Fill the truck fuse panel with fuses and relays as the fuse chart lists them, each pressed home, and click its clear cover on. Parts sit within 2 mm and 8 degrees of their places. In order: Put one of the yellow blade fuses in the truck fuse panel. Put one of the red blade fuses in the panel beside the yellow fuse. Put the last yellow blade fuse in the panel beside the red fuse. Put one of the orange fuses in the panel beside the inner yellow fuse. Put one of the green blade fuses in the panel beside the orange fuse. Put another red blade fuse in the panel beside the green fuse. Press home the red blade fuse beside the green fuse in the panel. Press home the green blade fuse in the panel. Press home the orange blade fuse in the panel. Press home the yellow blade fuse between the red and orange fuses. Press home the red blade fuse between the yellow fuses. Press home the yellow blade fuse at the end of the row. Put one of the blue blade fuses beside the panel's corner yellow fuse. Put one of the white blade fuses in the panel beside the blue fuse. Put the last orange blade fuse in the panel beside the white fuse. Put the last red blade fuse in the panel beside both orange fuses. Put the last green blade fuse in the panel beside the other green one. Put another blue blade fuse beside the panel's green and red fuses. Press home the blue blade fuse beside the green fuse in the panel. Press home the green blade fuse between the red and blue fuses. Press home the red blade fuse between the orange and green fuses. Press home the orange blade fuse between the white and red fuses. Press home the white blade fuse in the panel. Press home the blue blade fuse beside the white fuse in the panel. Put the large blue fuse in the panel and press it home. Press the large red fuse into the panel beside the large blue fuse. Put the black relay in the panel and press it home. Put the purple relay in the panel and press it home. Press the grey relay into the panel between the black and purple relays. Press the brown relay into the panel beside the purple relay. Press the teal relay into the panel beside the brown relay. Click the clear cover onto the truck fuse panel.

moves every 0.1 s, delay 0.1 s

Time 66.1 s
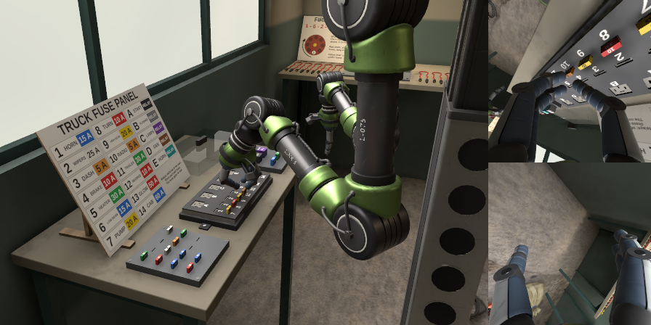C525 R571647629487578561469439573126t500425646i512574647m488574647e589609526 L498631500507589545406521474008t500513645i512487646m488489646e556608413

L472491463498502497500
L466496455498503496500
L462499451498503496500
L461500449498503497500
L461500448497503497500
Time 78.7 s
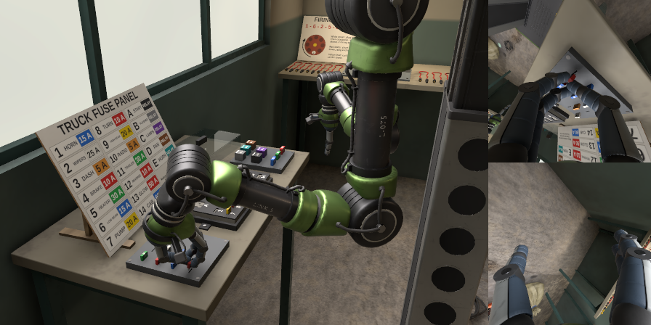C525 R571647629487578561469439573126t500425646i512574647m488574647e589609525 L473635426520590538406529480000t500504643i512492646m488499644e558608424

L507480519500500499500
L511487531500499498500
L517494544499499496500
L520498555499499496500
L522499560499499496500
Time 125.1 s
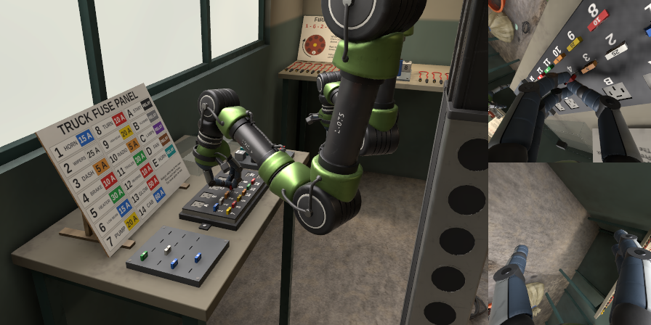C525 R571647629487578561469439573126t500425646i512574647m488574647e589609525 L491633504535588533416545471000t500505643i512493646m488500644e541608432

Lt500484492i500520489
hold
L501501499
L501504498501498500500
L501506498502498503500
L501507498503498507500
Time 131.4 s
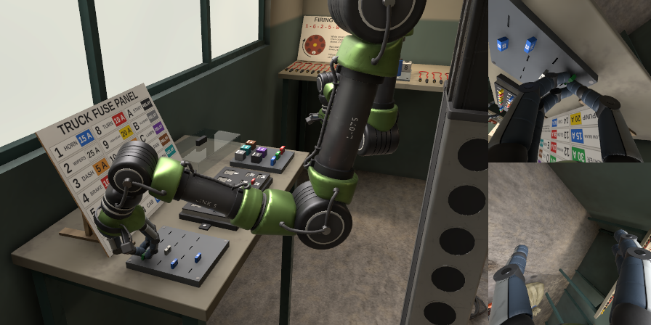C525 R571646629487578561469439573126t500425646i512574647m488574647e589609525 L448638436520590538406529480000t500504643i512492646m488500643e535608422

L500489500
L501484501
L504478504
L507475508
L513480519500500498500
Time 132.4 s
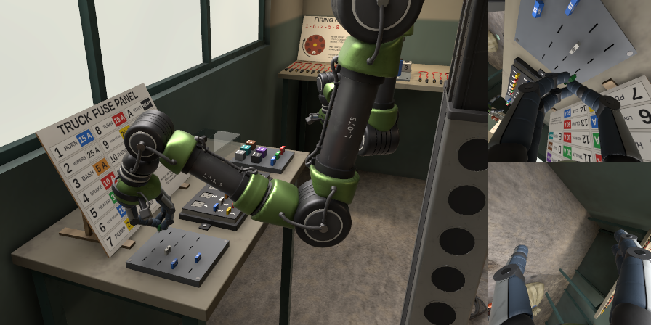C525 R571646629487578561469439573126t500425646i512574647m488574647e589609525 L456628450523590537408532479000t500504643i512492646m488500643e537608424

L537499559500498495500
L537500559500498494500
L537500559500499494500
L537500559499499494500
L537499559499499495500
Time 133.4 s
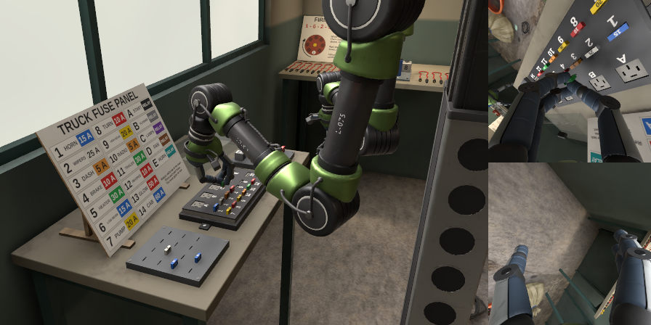C525 R571647629487578561469439573126t500425646i512574647m488574647e589609525 L487628501535587535414545474000t500504643i512493646m488500643e540608432

L515512524
L508515512
L504511504
hold
hold
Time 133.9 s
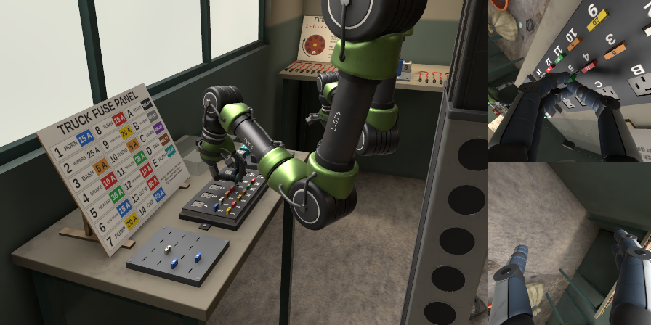C525 R571647630487578561469439573126t500425646i512574647m488574647e589609525 L494633512538586535416547473000t500504643i512493646m488500643e539607435

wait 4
L500500498
hold
hold
Lt500484492i500522488
hold
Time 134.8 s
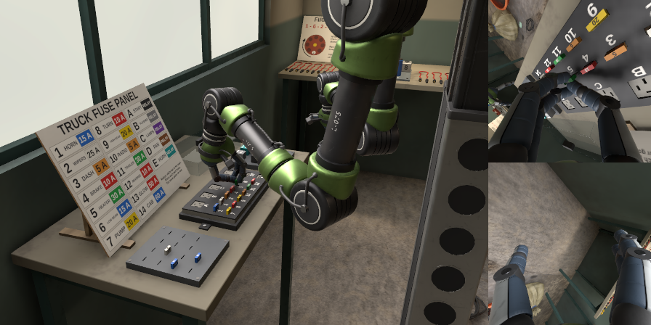C525 R571647629487578561469439573126t500425646i512574647m488574647e589609525 L494633512538586535416548473000t500504643i512493646m488500643e539607435

hold
L500500499499498500500
L500502499499497500500
L501503499499497500500
L502505499
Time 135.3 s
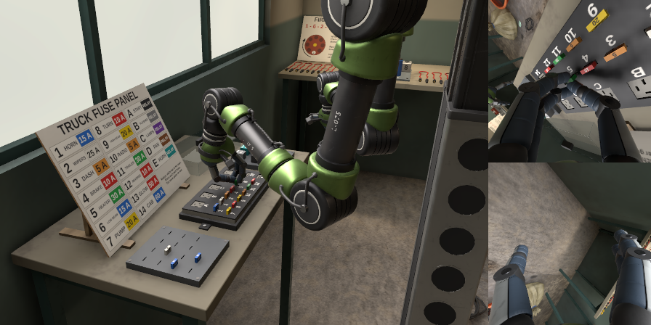C525 R571647629487578561469439573126t500425646i512574647m488574647e589609525 L494633512537586535417547472000t500505644i512493646m488500643e539607435

L502505499502499504500
L501505499504500509500
L501505499505500513500
L500506499506500514500
L500506499504500511500
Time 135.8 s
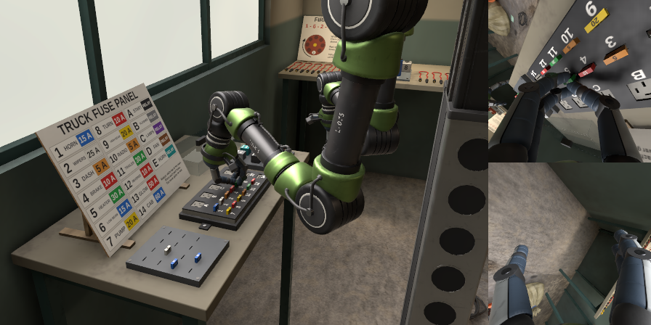C525 R571647629487578561469439573126t500425646i512574647m488574647e589609525 L494635512530588538414542472000t500504643i512493646m488500643e543608432

hold
hold
Lt500486492i500523487
hold
hold
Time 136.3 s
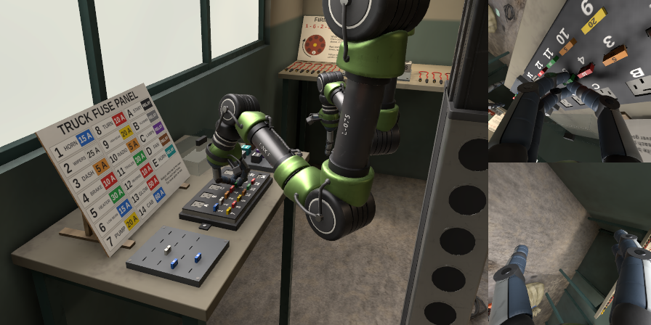C525 R571647629487578561469439573126t500425646i512574647m488574647e589609525 L494635512522589541410534473000t500504643i512492645m488500643e546608428

L500501498502500504500t500493497i500512495m500506497
L502499498503500508500t500500501i500500501m500501500
L502498498504500511500t500501500i500499500m500499500
L502499498504500511500t500502500i500498500m500497500
L502499498504500510500t500503499i500497499m500497499
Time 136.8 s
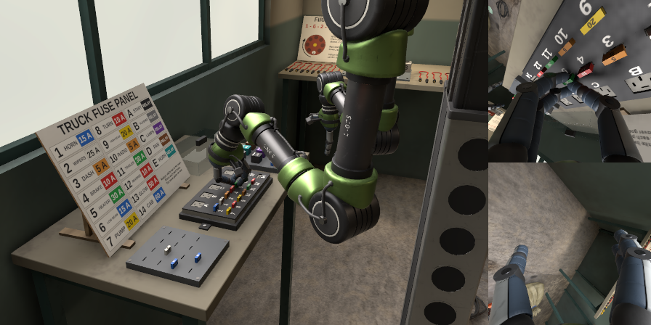C525 R571647629487578561469439573126t500425646i512574647m488574647e589609526 L494635512516589543408529473000t500506644i512490646m488498644e548609425

L502497498503500507500t500506500i500495500m500492500
L502492499502500504500t500507501i500494501m500491502
L501486498t500504501i500498501m500494502
L499482491t500502501i500502501m500497502
L496480481
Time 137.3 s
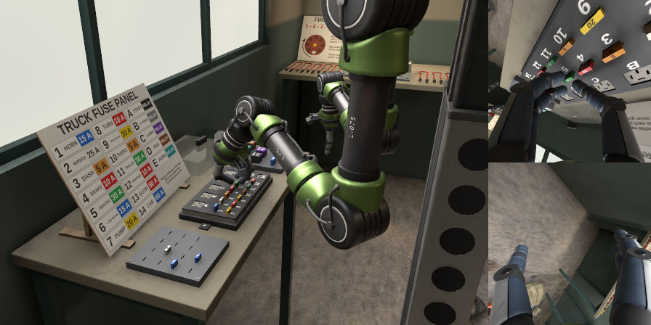C525 R571647629487578561469439573126t500425646i512574647m488574647e589609526 L494633511507588546406521474009t500513644i512484646m488489645e551609421

L493485466499501499500m500499501
L489491453498502498500t500500501
L487497444498502498500
L485499438498502498500
L485499436498502498500
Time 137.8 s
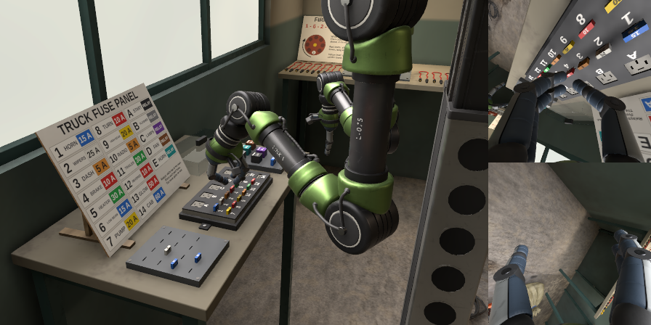C525 R571647629487578561469439573126t500425646i512574647m488574647e589609525 L490628497509589545406522476009t500513646i512487647m488488647e555608417

L485499435498502498500
L485500435498502497500
L485500436497502497500
L485500436497502498500
L485500436497502498500
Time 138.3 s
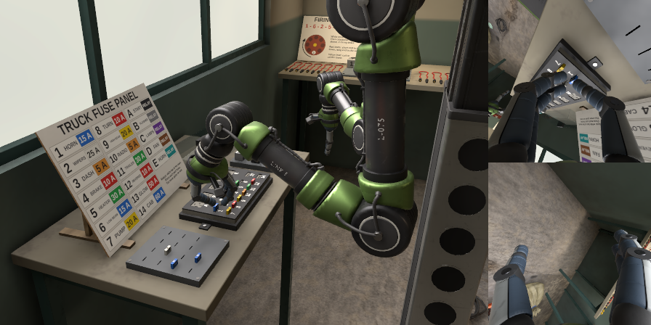C525 R571647629487578561469439573126t500425646i512574647m488574647e589609526 L484628470515589543406526478009t500513646i512487647m488488647e564607416

L485500435497502498500
L485500437497502498500
L487502444498502498500
L489506453498502498500
L493514467
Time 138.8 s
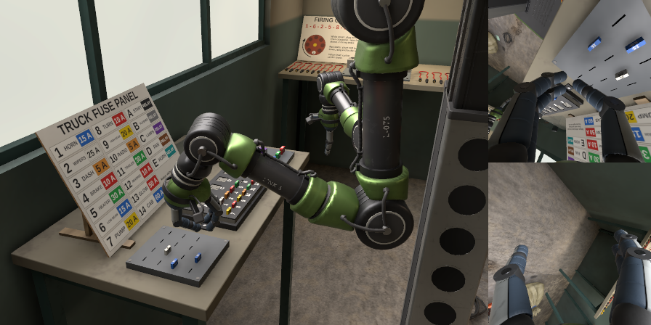C525 R571647629487578561469439573126t500425646i512574647m488574647e589609526 L477628443518590539406528480009t500513646i512487647m488488647e562608422

L496521480
L499523491
L500521496
L501513498
hold
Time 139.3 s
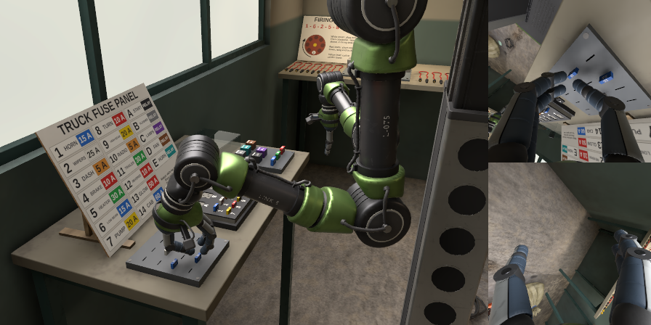C525 R571646629487578561469439573126t500425646i512574647m488574647e589609526 L475635434520590538406529481009t500513646i512487647m488488647e562608424

hold
L500500500
hold
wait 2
L502501499t500499500
L503503499t500495498i500503499m500503499
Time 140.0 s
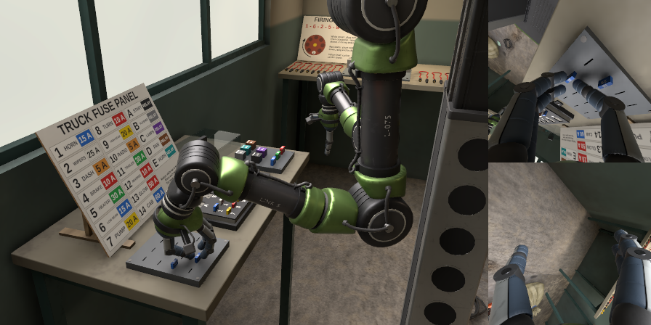C525 R571647629487578561469439573126t500425646i512574647m488574647e589609525 L475637434520590538406529481009t500513646i512487647m488488647e563608424

Lt500496500i500503500m500503500
Lt500495500i500505500m500505500
hold
Lt500496500i500505500m500505500
Lt500496498i500504499m500503499
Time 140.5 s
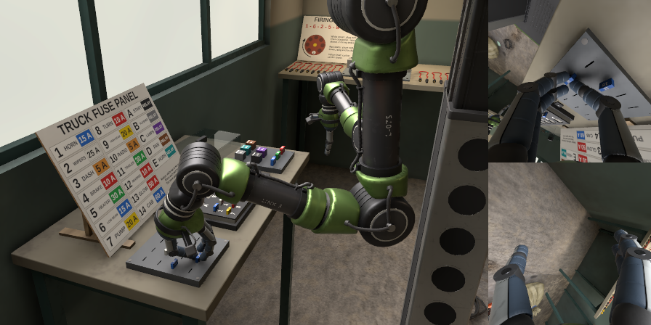C525 R571647629487578561469439573126t500425646i512574647m488574647e589609525 L476638434520590538406529481000t500508646i512491647m488492646e563608424

Lt500487493i500510495m500508496
Lt500480488i500517491m500514492
Lt500480487i500519490m500514492
Lt500481489
Lt500482490i500520490
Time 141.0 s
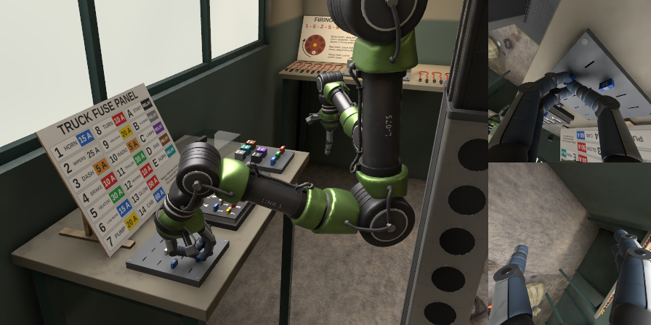C525 R571647629487578561469439573126t500425646i512574647m488574647e589609525 L476638434520590538406529481000t500504643i512492646m488499643e563608424

hold
hold
L501500500
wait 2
L501497500
L501494500
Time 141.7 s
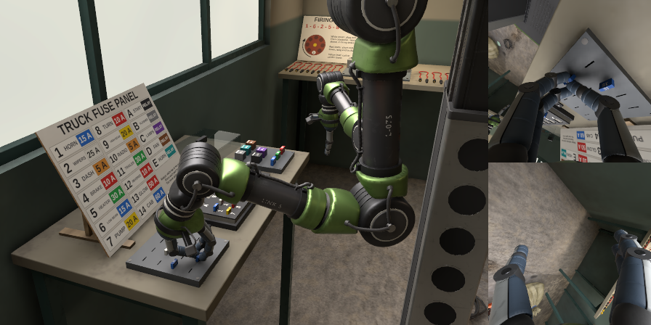C525 R571646629487578561469439573126t500425646i512574647m488574647e589609525 L476638434520590538406529481000t500504643i512492646m488499643e563608424

L501489500
L501484500
L502478504
L503476510500500499500
L505481522499499498500
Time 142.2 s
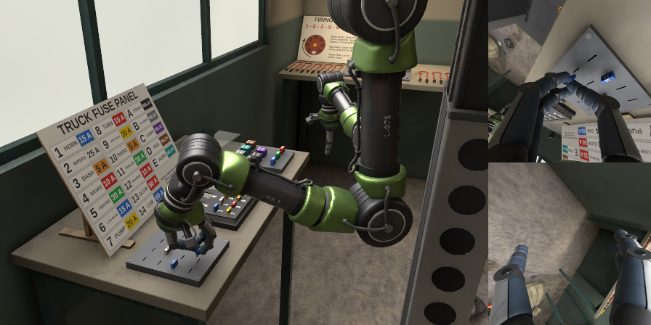C525 R571647629487578561469439573126t500425646i512574647m488574647e589609525 L476633435520590538406529480000t500504643i512492646m488499643e562608424

L509488535499499497500
L513494549499499495500t500483491i500521489
L515498558499499495500
L516499564499499495500
L517500566499499495500
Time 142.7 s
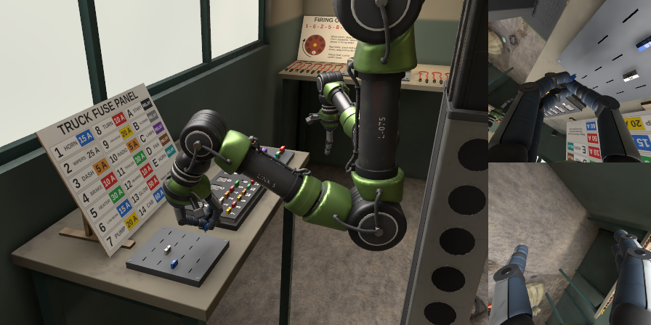C525 R571647629487578561469439573126t500425646i512574647m488574647e589609525 L480628450524590536408533479000t500504643i512492646m488499643e560608421

L517499567499499494500
L517499568499498494500
L517499568499498494500
L517500568499499494500
L517500567499499494500
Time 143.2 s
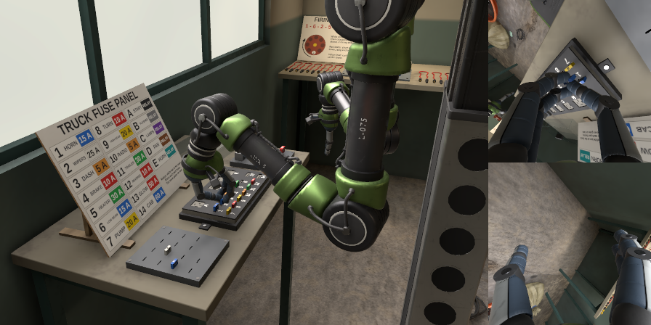C525 R571647629487578561469439573126t500425646i512574647m488574647e589609525 L487628479530589534411539476000t500504643i512492646m488499643e551609422

L517500567499499495500
L517499566499499495500
L516500563499498495500
L513503554499499495500
L511507542500499496500
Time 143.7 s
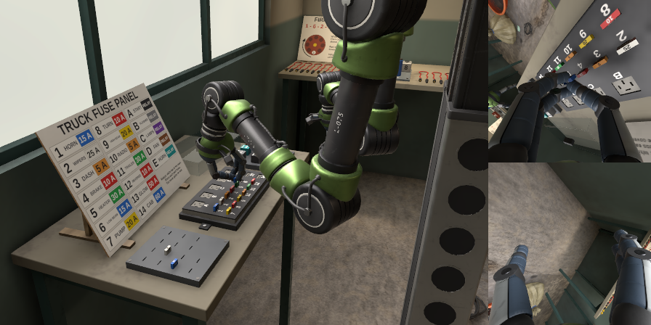C525 R571647629487578561469439573126t500425646i512574647m488574647e589609525 L494628508536587533415545473000t500504643i512492646m488499643e540607435

L507511527
L504514514
L502511504t500484492i500522488
hold
hold
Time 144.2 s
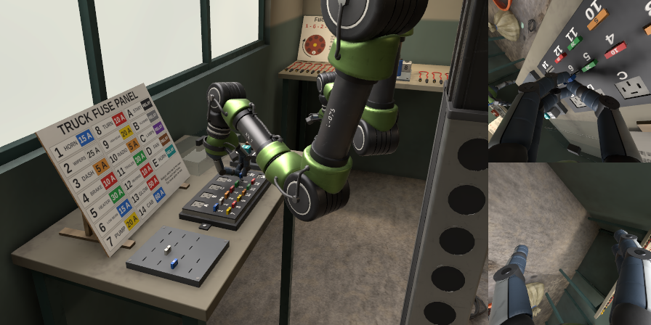C525 R571647629487578561469439573126t500425646i512574647m488574647e589609525 L497633520539586533417548472000t500504644i512492646m488499643e537606441

hold
hold
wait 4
L500500498499498501500
L500501498499496501500
L501503498
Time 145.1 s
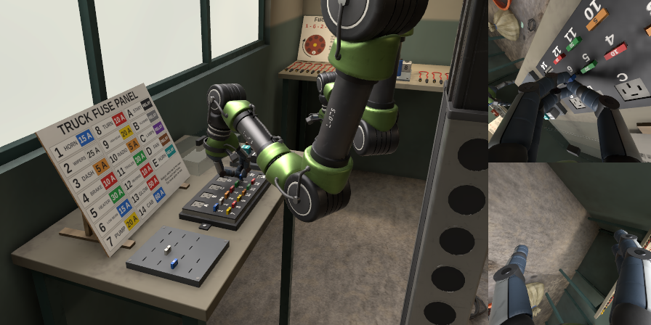C525 R571647629487578561469439573126t500425646i512574647m488574647e589609525 L497633520539586533417548472000t500504644i512492646m488499643e537606440

L502504499500498502500
L502505499502499505500
L501505499504500510500
L501505498505500513500
L500506498505500514500
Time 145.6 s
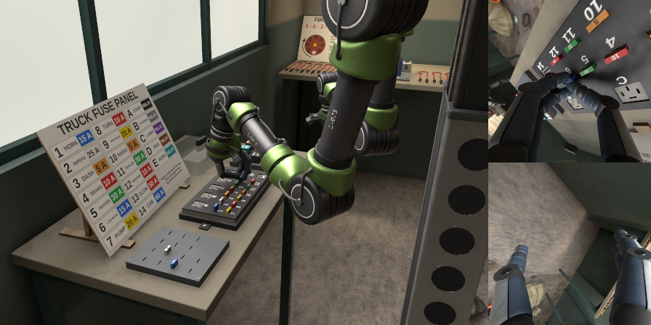C525 R571647629487578561469439573126t500425646i512574647m488574647e589609525 L497635520533588535415544470000t500504644i512492646m488499643e539607438

L500506499504500510500
L499505499502500506500
Lt500485492i500523487
hold
hold
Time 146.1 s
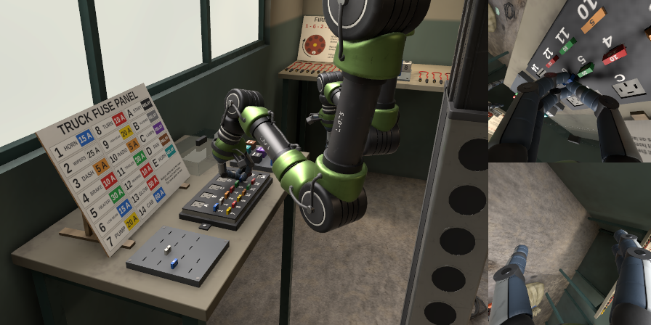C525 R571647629487578561469439573126t500425646i512574647m488574647e589609525 L497635520521589539410534472000t500504644i512492646m488499643e543608433

hold
L501501499502500504500t500492497i500512495m500506498
L501499498503500508500t500501500i500501500m500501500
L502499498504500511500t500501500i500499500m500499500
L502499498504500511500t500502500i500498500m500498500
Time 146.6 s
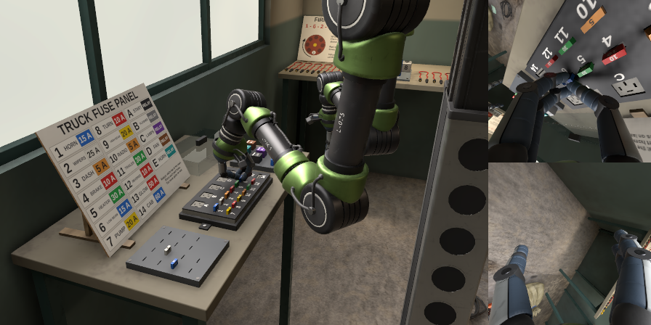C525 R571647629487578561469439573126t500425646i512574647m488574647e589609525 L496635520518590541409531472000t500505644i512491646m488498644e544608432

L502499498504500509500t500503500i500497500m500496500
L501497499503500507500t500507500i500494500m500493500
L501492499t500508501i500493501m500492502
L501487499501501503500t500502501i500502501m500496502
L501485499497505503500t500497500i500502500m500500501
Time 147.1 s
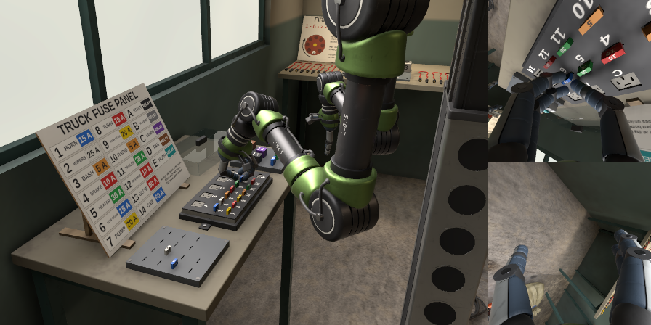C525 R571647629487578561469439573126t500425646i512574647m488574647e589609526 L497634519507589545406521473007t500512644i512484646m488491645e547609427

L501486499494510504500t500498501i500502500m500500501
L502490500491514505500t500499499i500502499m500501500
L502494500490517505500t500493497i500507498m500506498
L502497500489518506500t500499500i500501500m500501500
L502498500489518506500t500496499i500502499m500503499
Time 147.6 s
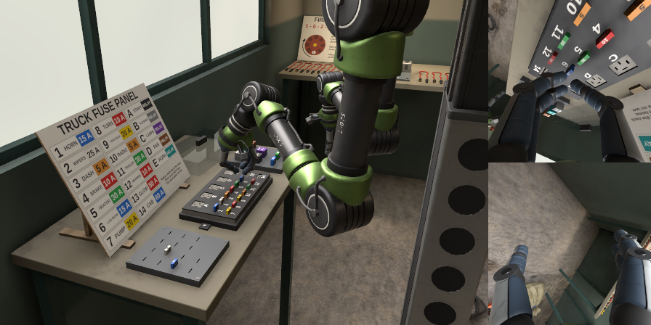C525 R571647630487578561469439573126t500425646i512574647m488574647e589609526 L497630519508593536402514486001t500509644i512488646m488492646e546608431

L502499499489518506500t500504502i500500501m500497501
L502499499489518506500m500497501
L502499500489518506500
L502499500488518506500
L502499500489518506500t500501500
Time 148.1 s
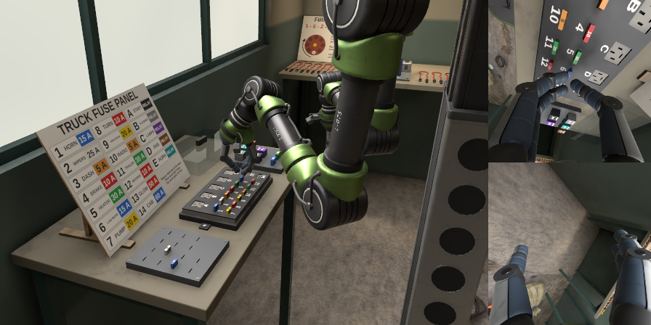C525 R571647629487578561469439573126t500425646i512574647m488574647e589609525 L497629519507598518401505511003t500510645i512490646m488491646e544608435

L502500500489517506500
L502501499491514505500
L502502499493511504500
hold
hold
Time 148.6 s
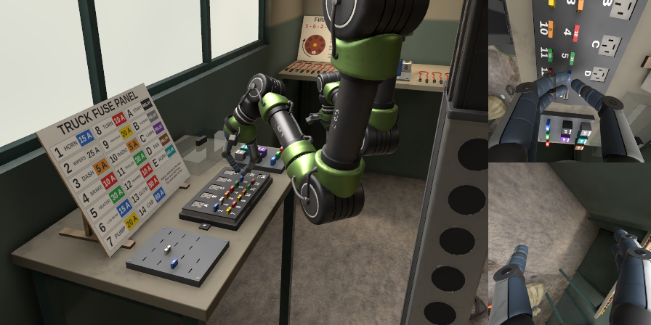C525 R571647630487578561469439573126t500425646i512574647m488574647e589609525 L498630519501600501406500533004t500511645i512490646m488490646e543607438

L501500499500501500500
hold
hold
L501503499t500496500i500504500m500504500
L501506499t500495500
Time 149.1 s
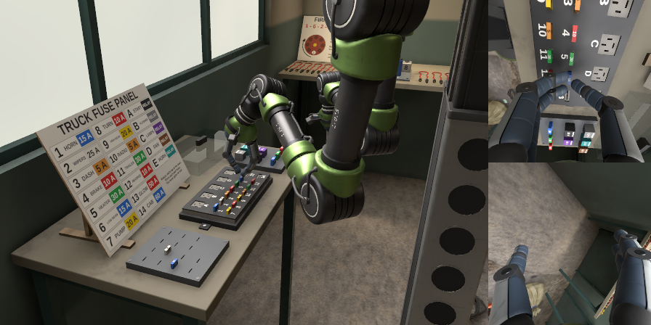C525 R571647629487578561469439573126t500425646i512574647m488574647e589609525 L498630519500600500407500536003t500511645i512490646m488490646e544607438

L501509499500501500500i500505500m500505500
L501510498i500501499m500501499
L501510498t500498499i500502499m500502499
L501509498i500501500m500501500
L502509497
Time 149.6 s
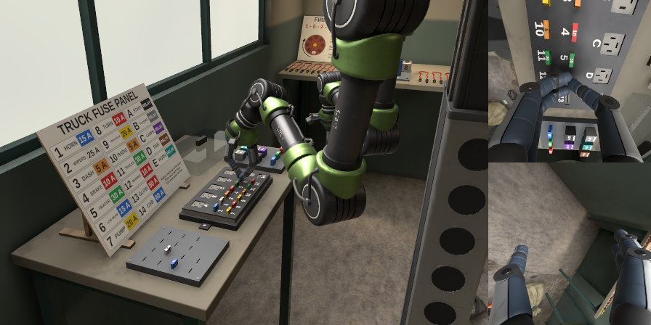C525 R571647629487578561469439573126t500425646i512574647m488574647e589609525 L498633519500600500407500537000t500506645i512495645m488495645e544607437

L501508497
hold
hold
L500497499
L499490498
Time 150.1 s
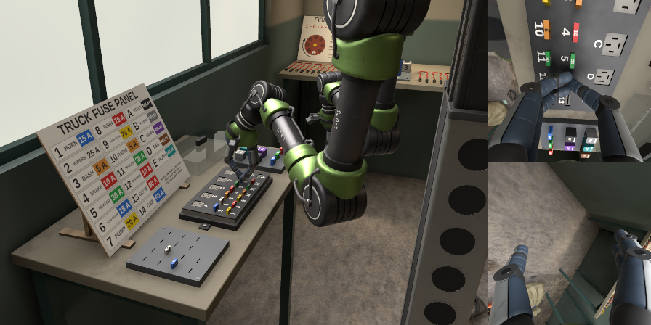C525 R571647629487578561469439573126t500425646i512574647m488574647e589609525 L499634519500600500407500537000t500506645i512495646m488495646e544607437

L497486492
L495486485
L493491479
L492498476
L494504482
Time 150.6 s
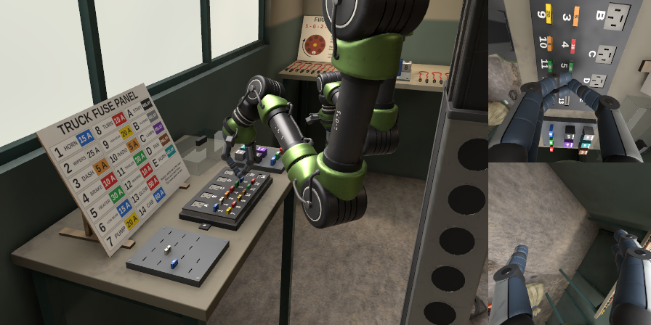C525 R571647630487578561469439573126t500425646i512574647m488574647e589609525 L497630514500600500407500537000t500506645i512495646m488495646e544608436

L497508490
L500510496
L501510498
L501510498
L502509498
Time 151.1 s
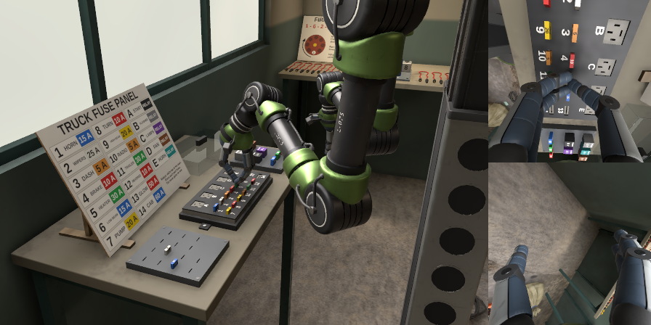C525 R571647630487578561469439573126t500425646i512574647m488574647e589609525 L495633511500600500407500537000t500506645i512495646m488495646e545608432

L502509498
hold
hold
hold
L500498499
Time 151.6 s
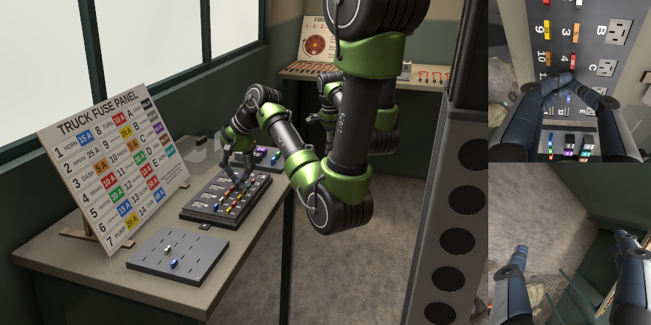C525 R571647629487578561469439573126t500425646i512574647m488574647e589609525 L496634511500600500407500537000t500506644i512495646m488495646e546608431

L499490498
L497486492
L495485486
L493492479
L492498477
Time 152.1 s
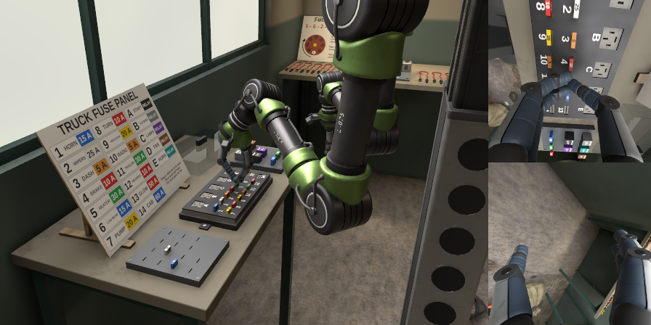C525 R570647630487578561469439573126t500425646i512574647m488574647e589609526 L494630508500600500407500537000t500506645i512495646m488495646e545608431

L494504482
L497508490
L499510496
L501510498
L501510498
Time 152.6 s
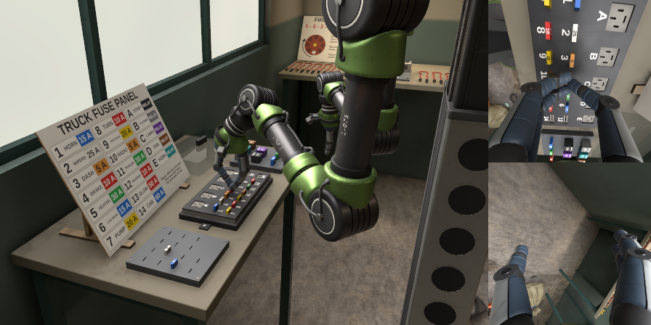C525 R571647629487578561469439573126t500425646i512574647m488574647e589609525 L492632503501600500407501537000t500506645i512495646m488495646e547609427

L502509498
L502509497
hold
L501506498
hold
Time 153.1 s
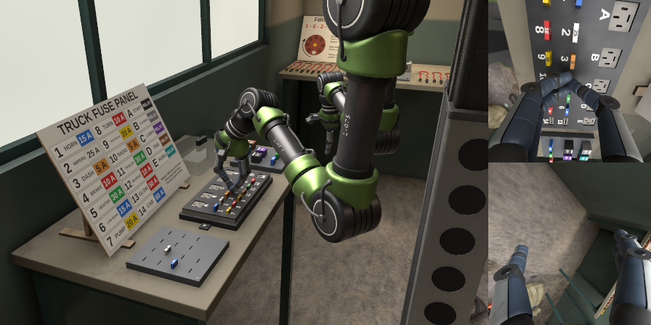C525 R571647629487578561469439573126t500425646i512574647m488574647e589609525 L492634503500600501407500537000t500506644i512495646m488495646e548609426

hold
L501498499
L500490498
L497486493
L494485486
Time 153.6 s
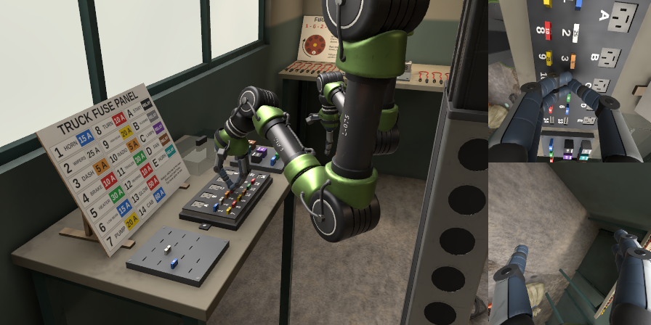C525 R571647629487578561469439573126t500425646i512574647m488574647e589609525 L492632503500600500407500537000t500506645i512495646m488495646e548609426

L492492479
L492498477
L494505482
L497508490
L500510496
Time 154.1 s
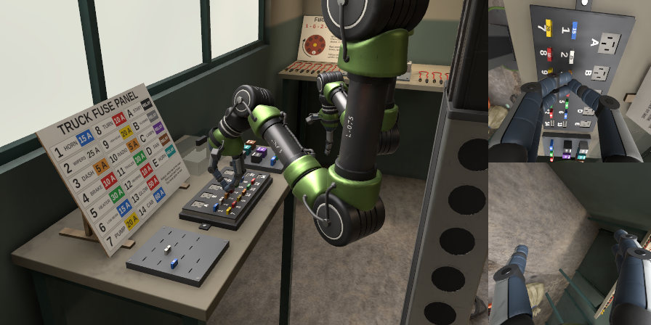C525 R571646629487578561469439573126t500425646i512574647m488574647e589609525 L489631496500600500407500537000t500506645i512495646m488495646e549609424

L501510498
L502509499
L502509498
L502509498
hold
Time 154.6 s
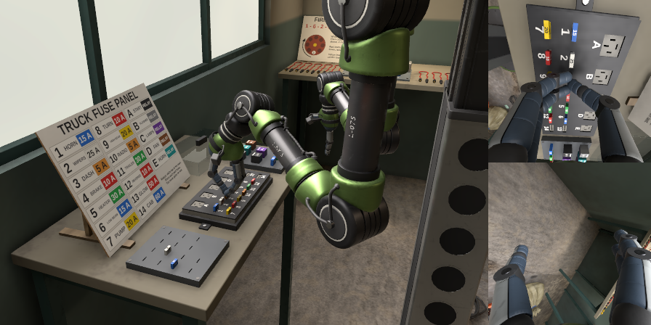C525 R571647629487578561469439573126t500425646i512574647m488574647e589609525 L489633495500600500407500537000t500505644i512495646m488495646e550609422

L501506498
hold
hold
L501498499
L500490498
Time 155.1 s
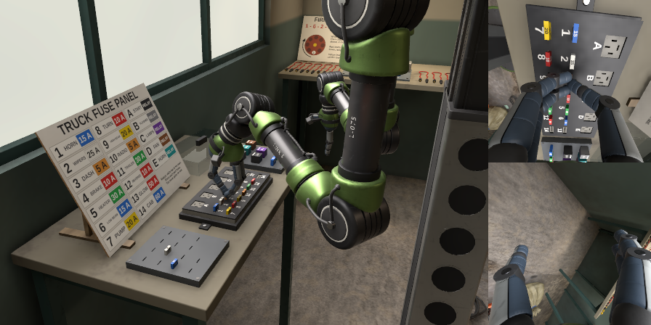C525 R571647629487578561469439573126t500425646i512574647m488574647e589609525 L489634495500600500407500537000t500506644i512495646m488495646e550609421

L497486493
L494486486
L492492480
L492498477
L494504482
